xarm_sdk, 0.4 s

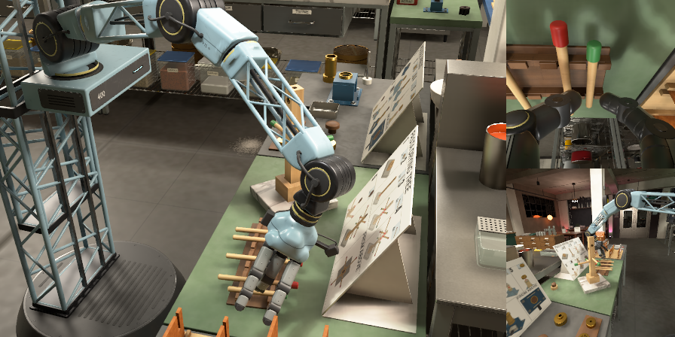R 740 -399 69, -44 -12 -89, 14 -99 7, 21, tips 0 -23 176, 30 125 157, 0 21 178, -30 124 157. Camera 1030 -1270 872, -29 81 -50, 95 32 -2
arm.set_servo_cartesian([739.9, -398.8, 68.5, 175.8, 27.1, 6.3])
arm.set_gripper_position(117)
arm.move_thumb(0.0, -23.1, 175.6)
arm.move_index(30.3, 125.0, 156.6)
arm.move_middle(0.0, 21.1, 178.1)
arm.move_ring(-30.3, 124.4, 157.2)

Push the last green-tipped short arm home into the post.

arm.set_servo_cartesian([741.6, -403.7, 60.4, 175.3, 28.0, 5.3])
arm.set_gripper_position(116)
arm.move_thumb(0.0, -22.8, 175.5)
arm.move_index(30.3, 124.1, 157.2)
arm.move_middle(0.0, 21.5, 178.1)
arm.move_ring(-30.3, 124.1, 157.6)
